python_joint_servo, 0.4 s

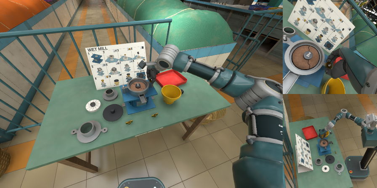R joints 84 44 -78 102 61 -71 46, 605 -95 176, 0 0 -100, 97 24 0, 19, tips 15 29 124, 24 62 125, 6 64 125, -10 43 57, -22 42 52. Torso joints 612. Base. Head -3 47. Camera 133 -8 572, 67 -4 -74, -6 -100 0
arm.servo_j([1.461, 0.773, -1.367, 1.787, 1.062, -1.241, 0.801])
arm.gripper.move(0.019)
arm.move_thumb(0.015, 0.029, 0.124)
arm.move_index(0.024, 0.062, 0.125)
arm.move_middle(0.006, 0.064, 0.125)
arm.move_ring(-0.010, 0.043, 0.057)
arm.move_little(-0.022, 0.042, 0.052)
torso.move(0.612)
base.move(0.000, 0.000, 0.000)
head.move(-0.060, 0.828)

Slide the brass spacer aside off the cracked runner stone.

arm.servo_j([1.457, 0.774, -1.369, 1.787, 1.059, -1.239, 0.803])
arm.gripper.move(0.005)
arm.move_thumb(0.016, 0.042, 0.121)
arm.move_index(0.023, 0.057, 0.124)
arm.move_middle(0.006, 0.055, 0.122)
arm.move_little(-0.021, 0.042, 0.051)
head.move(-0.062, 0.827)
